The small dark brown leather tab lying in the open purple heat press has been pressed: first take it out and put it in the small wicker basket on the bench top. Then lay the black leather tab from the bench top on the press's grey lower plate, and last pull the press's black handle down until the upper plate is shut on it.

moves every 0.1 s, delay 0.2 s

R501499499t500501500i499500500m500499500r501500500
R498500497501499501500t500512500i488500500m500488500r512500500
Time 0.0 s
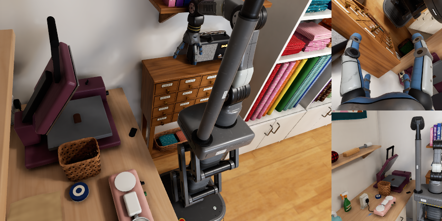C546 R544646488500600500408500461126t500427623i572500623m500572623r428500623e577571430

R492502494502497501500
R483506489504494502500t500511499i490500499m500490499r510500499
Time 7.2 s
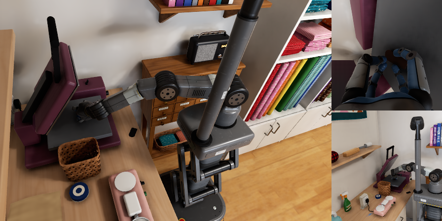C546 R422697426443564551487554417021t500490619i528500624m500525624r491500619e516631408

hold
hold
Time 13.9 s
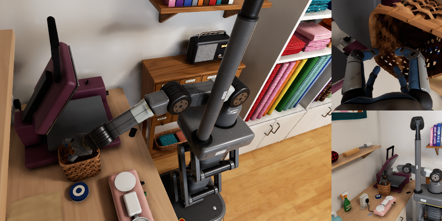C546 R431695372441577525482517403052t500468623i533500623m500533623r468500623e523628388

R502493500t500490500i509500500m500509500r490500500
R503487500
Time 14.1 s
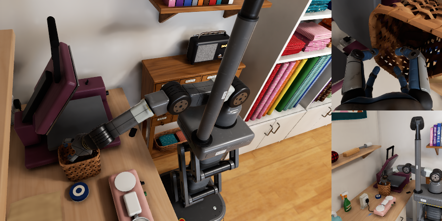C546 R431695372441577525482517403052t500467623i533500623m500533623r467500623e523628388

R505480500499500500500t500492500r492500500
R508475502498501500500
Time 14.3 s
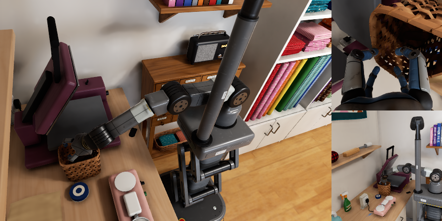C546 R431693372441577525482517403060t500463623i536500623m500536623r464500623e523626388

R512473507494502499500
R516474514489502498500
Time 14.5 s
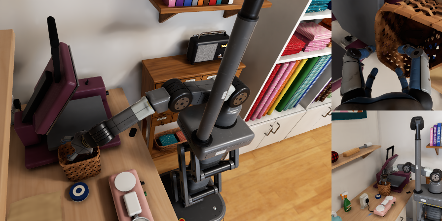C546 R432689372441577524482516403069t500458623i541500623m500541623r459500623e524620388

R522483524482504497500
R527493533478507495500
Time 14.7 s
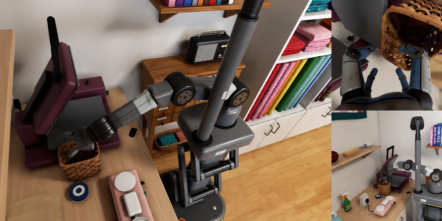C546 R434683374442579520480511403070t500458623i541500623m500541623r458500623e526611392

R531502538476508492500
R534510541475509490500
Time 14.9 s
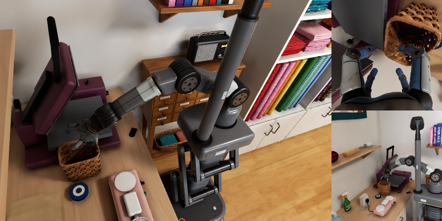C546 R439681379445583511477497403070t500458623i542500623m500542623r458500623e529601398

R535516542476511489500
R535520542478512489500
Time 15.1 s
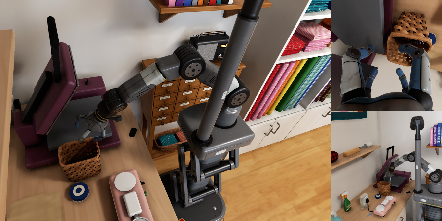C546 R446682388451587499470481407070t500458623i542500623m500542623r458500623e532595406

R535524540480511489500
R536527538481511489500
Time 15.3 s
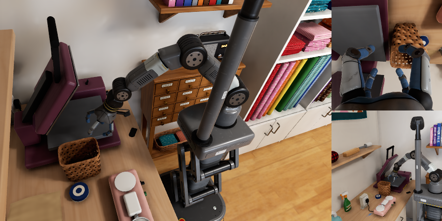C546 R453686397458590487460469414070t500458623i542500623m500542623r458500623e532593414

R536530538482511489500
R535531537482510489500
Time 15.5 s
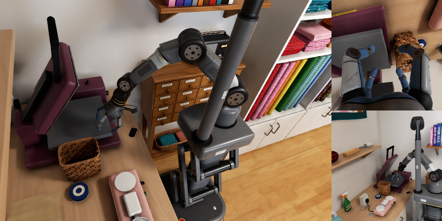C546 R460692406464591478450461423070t500458623i542500623m500542623r458500623e532594421

R535531536482510488500
R535531535482510487500
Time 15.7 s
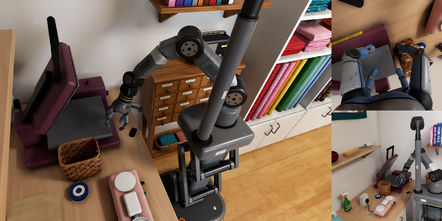C546 R468698415470590469440456433070t500458623i542500623m500542623r458500623e530597428

R531528532484508487500
R526524527487506488500
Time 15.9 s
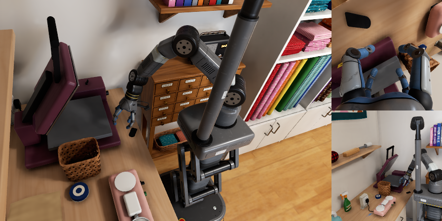C546 R475705422475588459431454444070t500458623i542500623m500542623r458500623e529602437

R519518519491504490500
R513511511494503493500
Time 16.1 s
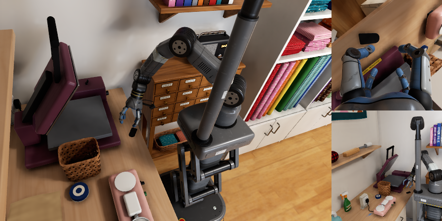C546 R481711429481584450423456454070t500458623i542500623m500542623r458500623e528608444

R507504505
hold
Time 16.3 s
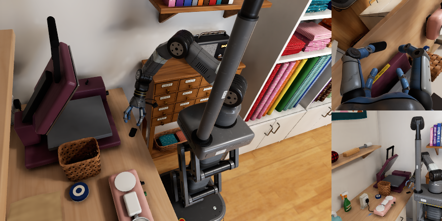C546 R484715433486582445419458458070t500458623i542500623m500542623r458500623e528612448

hold
R501499499
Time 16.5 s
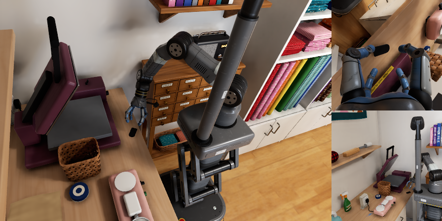C546 R485716434487582444418459460070t500458623i542500623m500542623r458500623e528612448

hold
hold
R501499499
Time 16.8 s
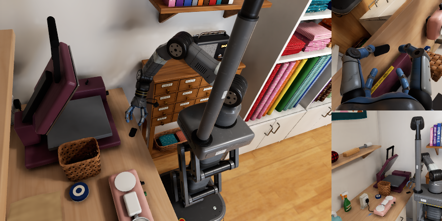C546 R485716434487582444418459460070t500458623i542500623m500542623r458500623e528612448

hold
R501499499
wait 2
R500503493
R498507486
R496512480
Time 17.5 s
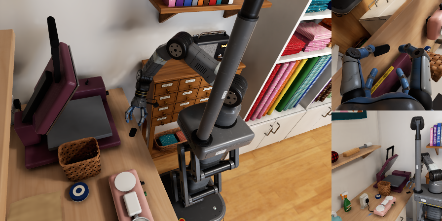C546 R485716434487582444418459460070t500458623i542500623m500542623r458500623e527613447

R495515478500500500500
R496515483
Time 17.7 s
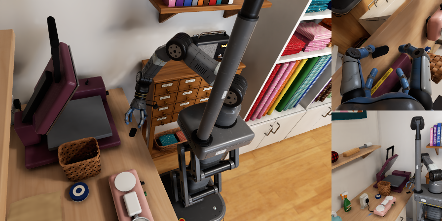C546 R485719430487582444418459460070t500458623i542500623m500542623r458500623e525614445

R498514490
R500510495
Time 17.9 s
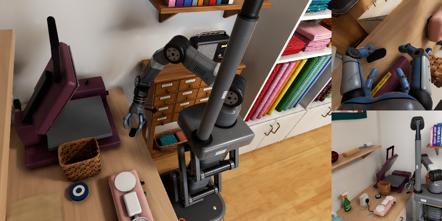C546 R483722425487582444418460459070t500458623i542500623m500542623r458500623e523617443

R501507498
R501505499
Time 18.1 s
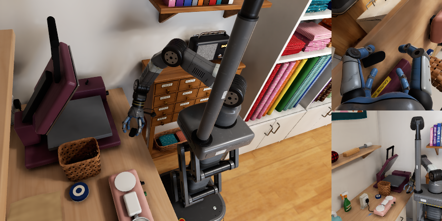C546 R483725423487582444418460459070t500458623i542500623m500542623r458500623e523619443

hold
Rt500497501r498500500
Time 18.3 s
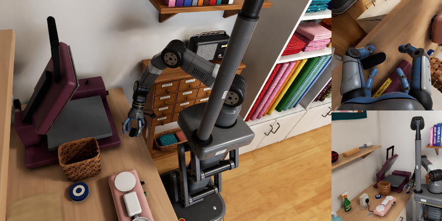C546 R483726424487582444418460459068t500460623i542500623m500542623r459500623e523619443

hold
Rt500505501i494500500m500494500r505500501
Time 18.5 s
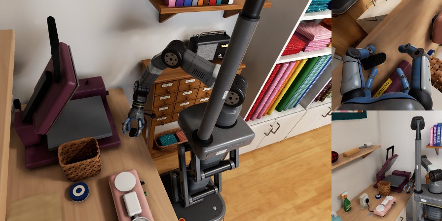C546 R483726424487582445418460459068t500460622i542500623m500542623r460500623e523619443

R501504501t500511501i488500500m500488500r512500501
R501505504t500511501i488500500m500488500
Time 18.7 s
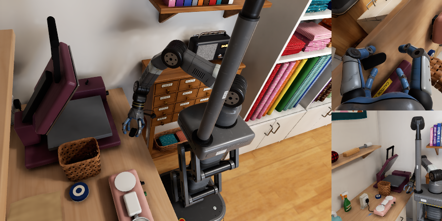C546 R483726424488582445418460459068t500460622i542500623m500542623r460500623e522619443

R502505504t500511500i488500500m500488500r512500500
R503504504t500511500i488500500m500488500r512500500
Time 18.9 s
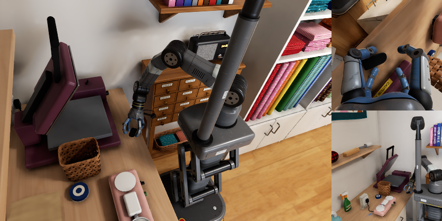C546 R483726424487582445418460459053t500468623i535500623m500535623r467500623e523620444

Rt500511500i488500500m500488500r511500500
Rt500501500i493500500m500493500r501500500
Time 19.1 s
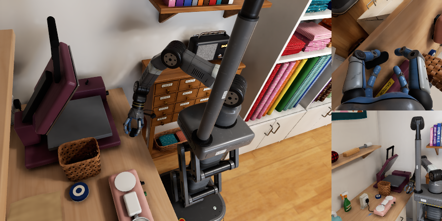C546 R483727425487582444418460459041t500474623i529500623m500529623r473500623e523621444

R502504501t500503498i497500498m500497498r507500497
Rt500507496i495500496m500495496r512500495
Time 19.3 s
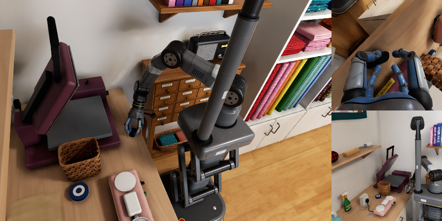C546 R483727425487582444418459459033t500475624i522500623m500522624r473500625e523620444

Ri494500496m500494496r513500495
R502503501t500508497i496500497
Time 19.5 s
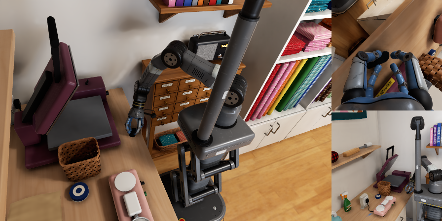C546 R483727425487582444418459459031t500475623i520500622m500520622r473500624e523621444

R502500501i498500499m500498499
R502497501
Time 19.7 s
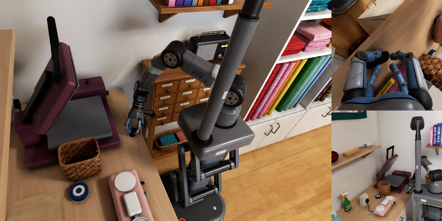C546 R483727425487582444418459459027t500475623i516500620m500516620r473500623e523621444

R502490501
R502483500
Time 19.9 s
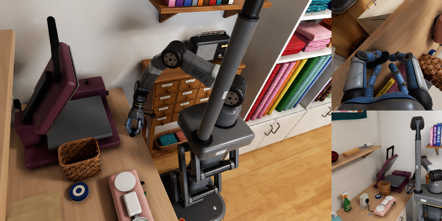C546 R483727425487582444418459459026t500475623i515500619m500515619r473500623e523620444

R501481499
R501483499
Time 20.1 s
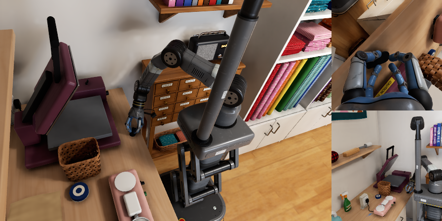C546 R483725426487582444418459460026t500475623i515500619m500515619r473500624e524617444

R502490500
R501496500
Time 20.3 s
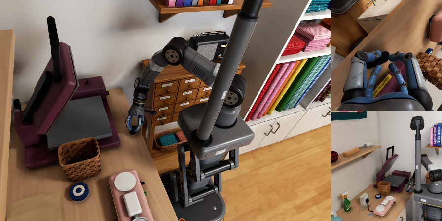C546 R483721426487582444418459460026t500475623i515500619m500515619r473500624e525614444

hold
hold
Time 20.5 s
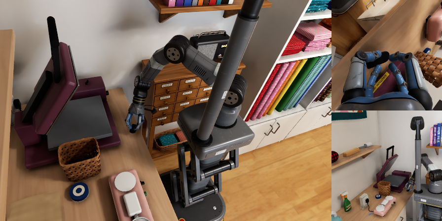C546 R484719426487582444418459460026t500475623i515500619m500515619r473500624e525614444

R499494500500502500500
R496489501499504500500
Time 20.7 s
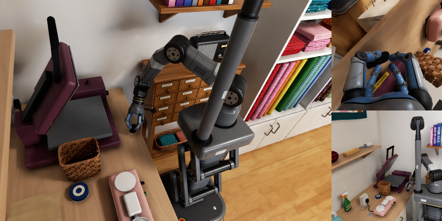C546 R483719426487582444418459460026t500475623i515500619m500515619r473500624e525614444

R491481502499508500500
R487474503499511501500
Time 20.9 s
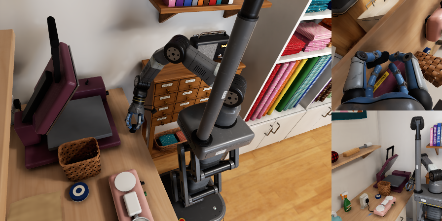C546 R483718426486582444417459461026t500475623i515500619m500515619r473500624e525613444

R483469503499514501500
R479466504498517501500
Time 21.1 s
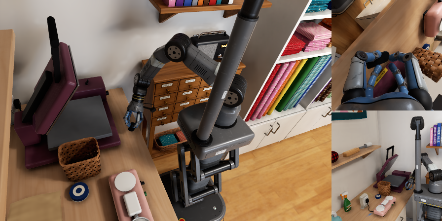C546 R480714426482581445415459467026t500475623i515500619m500515619r473500624e527609443

R476468503498517501500
R475471503499517501500
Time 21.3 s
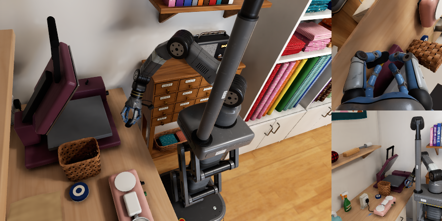C546 R475707427475581446412458478026t500475623i515500619m500515619r473500624e529605442

R472476502499518501500
R470481501499518501500
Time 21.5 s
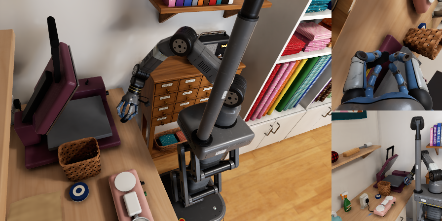C546 R470700428468580449410458490026t500475623i515500619m500515619r473500623e530602440

R467486500500517501500
R465490499500517501500
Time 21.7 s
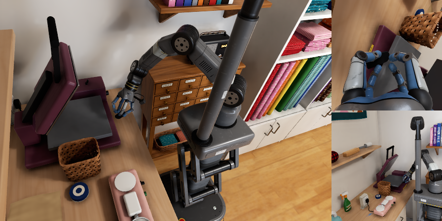C546 R463696428461580453410457503026t500475623i515500619m500515619r473500623e530600438

R463495498500518501500
R461498498500518500500
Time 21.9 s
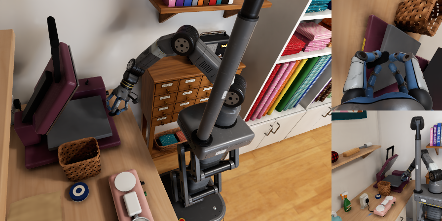C546 R455693428455579459411457514026t500475623i515500619m500515619r473500623e529601436

R460500497500518500500
R460502497501517500500
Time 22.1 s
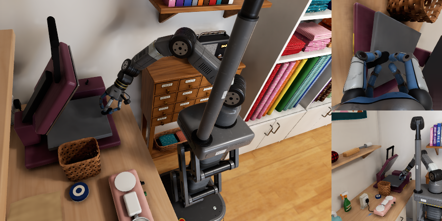C546 R447693427450579465413457526026t500475623i515500619m500515619r473500623e526605433

R463506497501515500500
R467509497501513501500
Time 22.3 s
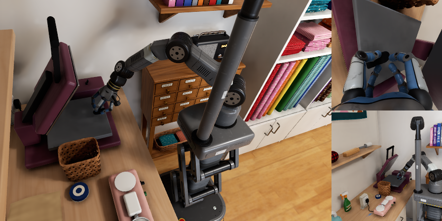C546 R438693427447580472417458537026t500475623i515500619m500515619r473500623e523610431

R474512497501509501500
R481514496500505500500
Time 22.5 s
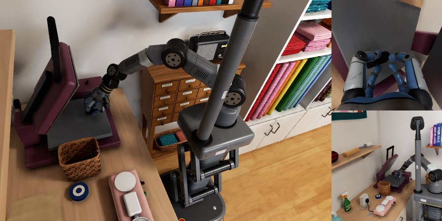C546 R429695426444580478422458546026t500475623i515500619m500515619r473500623e520616429

R488514497
R494511498t500507498i502500501m500502501r511500496
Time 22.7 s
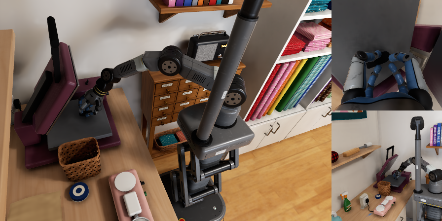C546 R424698425443580481424458550026t500475623i515500619m500515619r473500623e517623428

R499507499t500506498i503500501m500503501r510500496
R501503499t500503499i506500502m500506502r506500498
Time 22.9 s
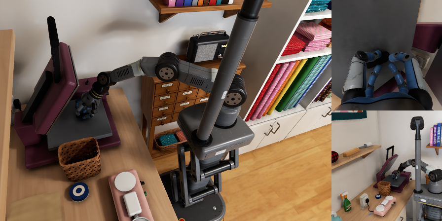C546 R421701425443580482425458551026t500475623i515500619m500515619r473500623e516628427

R501502499r507500498
Rt500505498i502500501m500502501r508500497
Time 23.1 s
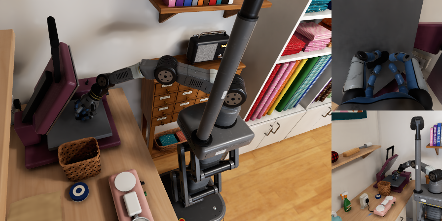C546 R421702425443580482425458551028t500475623i517500620m500517620r473500623e516629427

Ri499500500m500499500r509500497
Rt500506498i497500499m500497499r511500497
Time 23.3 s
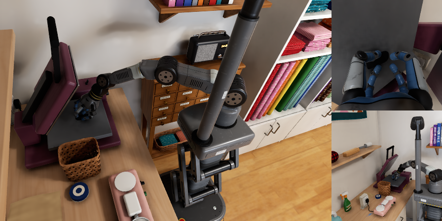C546 R421702424443580482425458551032t500475623i520500621m500520621r473500623e516629427

hold
R501501500t500500499i505500501m500505501r504500498
R501500500t500487501i519500503m500519503r490500500
R501498500t500479501i528500503m500528503r480500500
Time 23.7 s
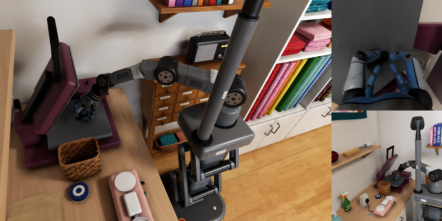C546 R421702424443580482425458551030t500475623i519500620m500518621r473500623e516629427

R502496500t500477500i524500501m500525501r479500500
R505495500t500479500r484500500
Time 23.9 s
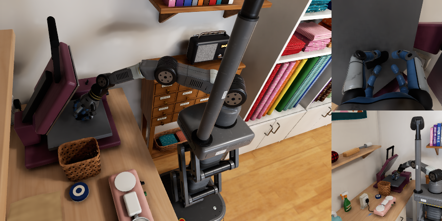C546 R420701425443580482425458551050t500468623i532500623m500532623r467500623e516629427

R508494500t500482499r488500500
R511485502500500502500t500486499i503500500r491500500
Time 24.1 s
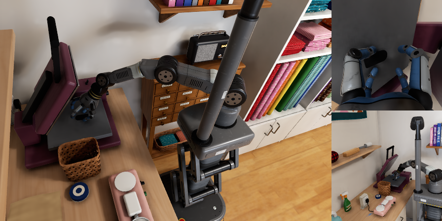C546 R421700425443580482425458551075t500457623i545500623m500545623r456500623e516627427

R514475503499500504500m500501500r498500500
R518463505498499507500t500503500r502500500
